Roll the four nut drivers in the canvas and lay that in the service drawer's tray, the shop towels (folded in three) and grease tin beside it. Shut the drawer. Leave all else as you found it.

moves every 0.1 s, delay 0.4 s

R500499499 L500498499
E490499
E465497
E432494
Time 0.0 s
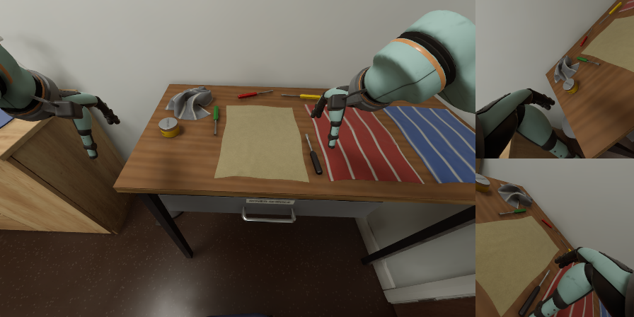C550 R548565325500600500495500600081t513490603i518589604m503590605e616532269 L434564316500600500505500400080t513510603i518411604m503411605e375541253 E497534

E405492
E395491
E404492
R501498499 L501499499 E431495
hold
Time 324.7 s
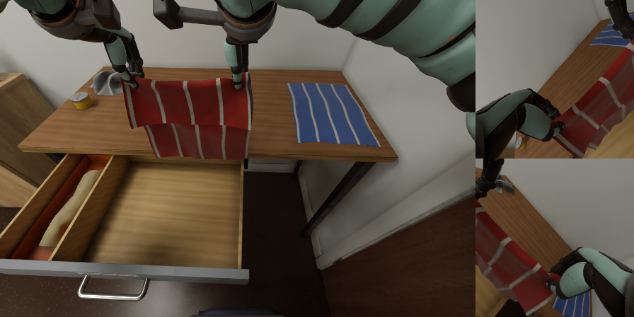C551 R497544322501600500505500600000t513537602i517547604m503547604e566520291 L450544325499600500496500400000t513465603i517453605m504451604e387533271 E500536

R489504483 L488502482
R494506486 L493505486
R497509488 L497510488
R498514489 L498514490
R499518490e498512506 L498518490
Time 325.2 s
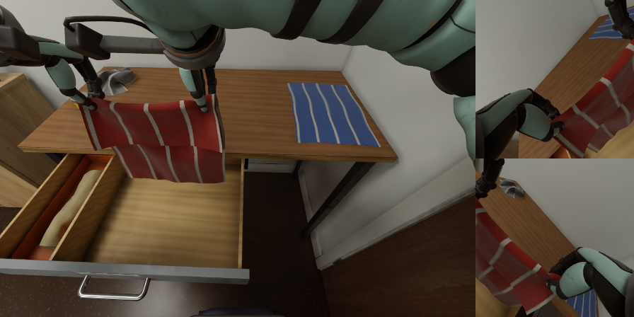C551 R485546310501600499505501600000t513537602i517547604m503547604e558514289 L438546312500600500496500400000t513465603i517453605m504451604e377533256 E500536

R499521490 L499520490
R499521492 L500520492
R500516494 L500516494
R501511495 L500511495
R501505497 L501505497
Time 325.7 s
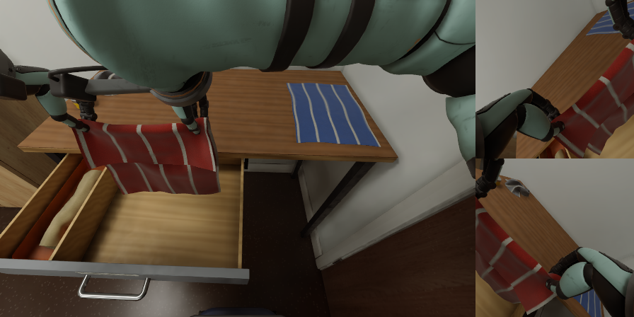C551 R483553304500600499505501600000t513537602i517547604m503547604e556516290 L436554306500600500496500400000t513465603i517453605m504451604e372533248 E500536

R501501498 L501501498
hold
hold
hold
hold
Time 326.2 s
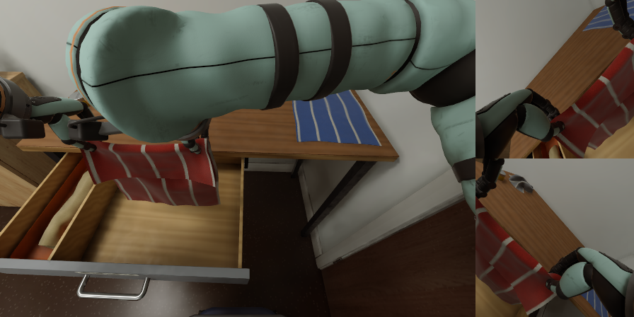C551 R482560302500600499505501600000t513537602i517547604m503547604e555518291 L435561304500600500496500400000t513465603i517453605m504451604e371534245 E500536

hold
R502498500 L502498500
hold
hold
hold
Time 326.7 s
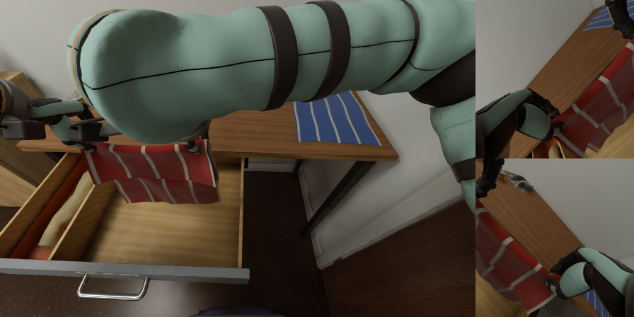C551 R482561302500600499505501600000t513537602i517547604m503547604e555518291 L435561304500600500496499400000t513465603i517453605m504451604e371534244 E500536

hold
hold
hold
R501499499
hold
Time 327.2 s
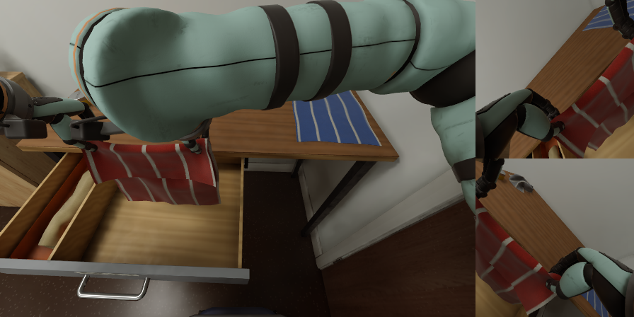C551 R483560302500600499505501600000t513537602i517547604m503547604e555518291 L436561304500600500496499400000t513465603i517453605m504451604e371534245 E500536

hold
hold
hold
hold
hold
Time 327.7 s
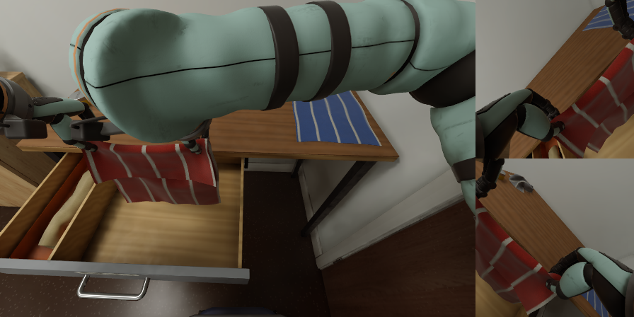C551 R483561302500600499505501600000t513537602i517547604m503547604e555518291 L436561304500600499496499400000t513465603i517453605m504451604e371534245 E500536

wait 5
R501500497 L501500497
R501503495 L501502495e498505499
R501506493 L501505493
R501509492 L501509492
R500511491501500501500e497510503 L500511491
R500513491 L500513491
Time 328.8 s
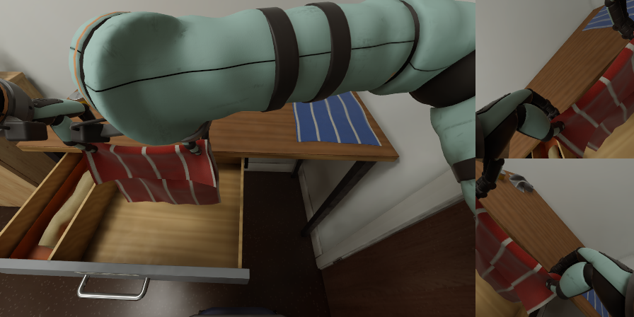C551 R483562301500600499505501600000t513537602i517547604m503547604e555518291 L436561303500600500495500400000t513465603i517453605m504451604e371535244 E500536

R501513492 L501513493
R501513495 L501513495
R501513501 L501513501
R501513506 L501512506
R502511510 L502510509501501500500
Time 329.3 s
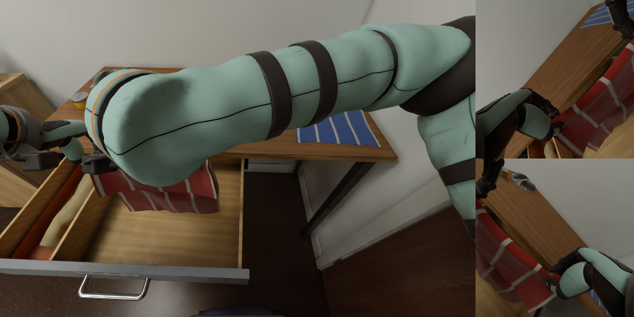C551 R482569298500600500505500600000t513537602i517547604m503547604e554522292 L435569300500600500496500400000t513465603i517453605m504451604e370535241 E500536

R502508511e502518504 L502508510
R502506511e503518504 L501506511
R501506511 L501506512
R501507512 L502507512
R502509512501500500500 L502508512
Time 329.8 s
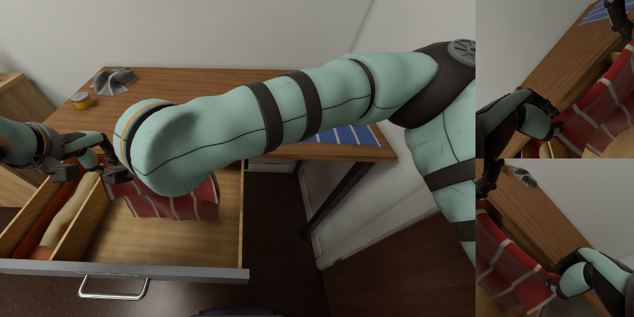C551 R483576301500600500505500600000t513537602i517547604m503547604e555529294 L436576303500600500495500400000t513465603i517453605m504451604e370540243 E500536

R502511513 L501510513501499500500
R502511513501500500500 L502511513
R502511513502500500500 L502511513502500500500
R502512512 L501512513
R501512512502500500500e502521501 L501512512502500500500
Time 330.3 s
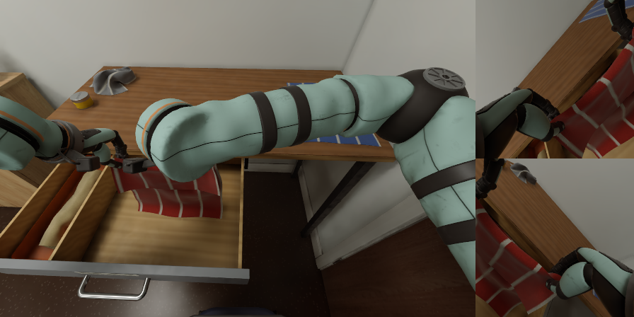C551 R483581309500600500505500600000t513537602i517547604m503547604e556537295 L436581311500600500495500400000t513465603i517453605m504451604e371548249 E500536

R501511512502500500500 L502511512503500500500
R502511512503500500500 L502511512503500500500
R502512513504500500500 L501511513503500500500
R502512513504500501500 L501512513504500500500
R502512513504499501500 L502512513505500500500e506522503
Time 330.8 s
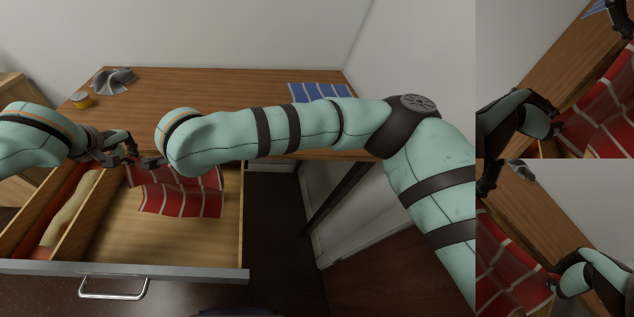C551 R483589316500600503505497600000t513537602i517547604m503547604e557546296 L436589319500600503495503400000t513465603i517453605m504451604e373556253 E500536

R501512513505499500500 L502512513506500500500
R501512512506500500500i500493498 L501511513505500500500
R502510510505500500500 L501510511505500500500
R502509509504500500500 L502508509505500500500
R501506506504500500500 L502505506504500500500
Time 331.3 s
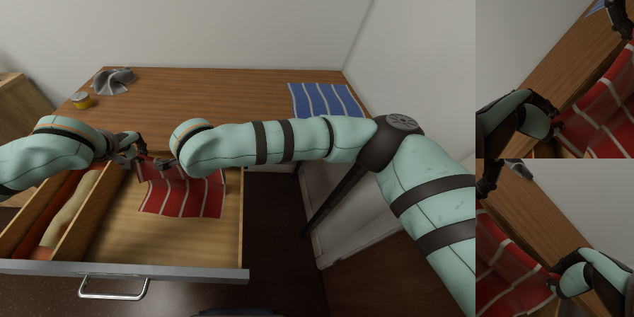C551 R484596325500599510504490599000t513537602i517547604m503547604e558553295 L437597327500599510495510401000t513465603i517453605m504451604e376566254 E500536

R501503503 L501503503
R501500501 L501500501501500500500
hold
L501498499
hold
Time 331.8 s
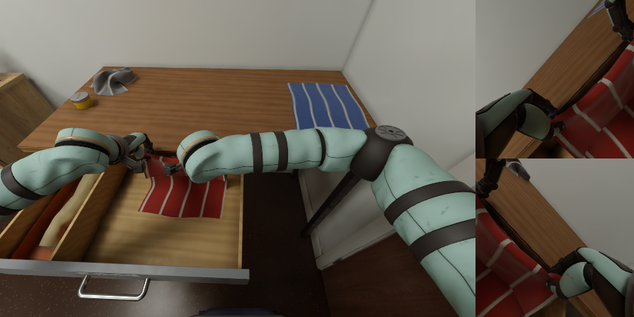C551 R484601330501599517504483598000t513537602i518547605m503547604e558557295 L437601332501599517495517402000t513465603i517453605m504451604e378571254 E500536

hold
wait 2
R501499498503500500500 L501499498503500500500
R501501497506500500500 L501500497506500500500
R500503496508500500500 L500503496508500500500
R500504495510500500500 L500504495510500499500
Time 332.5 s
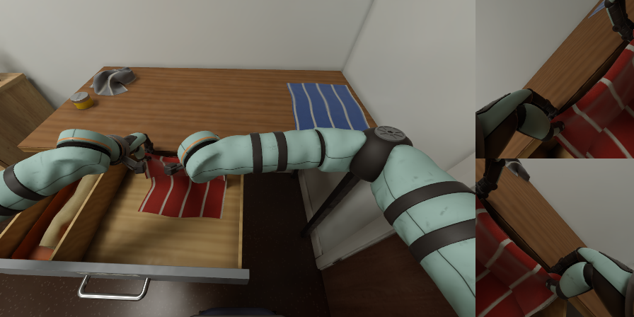C551 R484601330501599517504483598000t513537602i518547605m503547604e558557295 L437601332501598517495517402000t513465603i517453605m504451604e378572254 E500536

R501505494511500500500 L501505495511500499500
R501506494511500499500 L501506494510500500500
R501507493509501499500 L501507493509500500500
R501507491508501500500 L501507491508500500500
R500507489507500500500 L500507489507500500500
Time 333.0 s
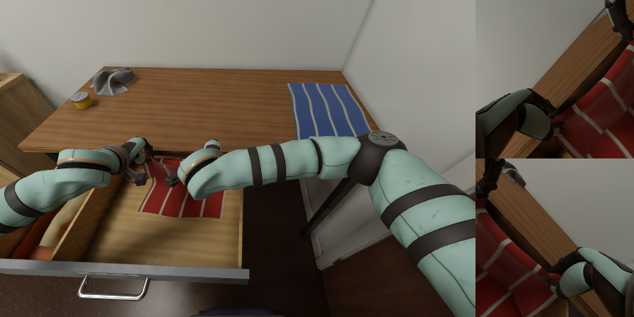C551 R484604329501595533504467594000t513537602i518547605m503547604e557561294 L437604331502595533495533406000t513465603i517453605m504451604e377577248 E500536

R500508487506500500500 L500508487506500500500
R500509486505500500500 L500509486505500500500
R501510485 L500510486503500500500
R501511485e500523492 L501511485
R500511485499500500500e501528489 L501512485499500500500
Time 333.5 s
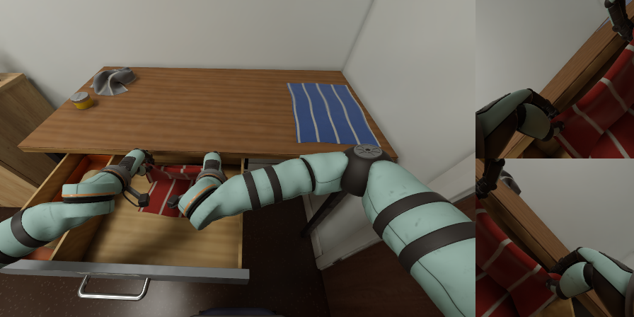C551 R484609324502588547504453588000t513537602i518547605m503547604e555568293 L437609326502588547495547412000t513465603i517453605m504451604e376583239 E500536

R500511486498500500500e501524490 L500511487498500500500
R501508489498500500500e500516493 L500508489497500500500
R501504494e500508497
L501500497
hold
